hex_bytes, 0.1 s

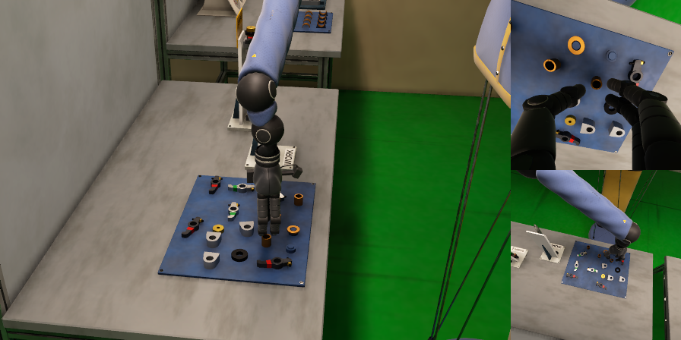R 27 950 1356, 0 100 1, 6 1 -100, 35, tips 0 -29 177, 15 28 178, -15 28 178. Base. Camera 1022, 0 51 86, 100 0 0

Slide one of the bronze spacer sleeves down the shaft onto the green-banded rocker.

8058038147FF8087F3C48800800800800800800800800800800800800
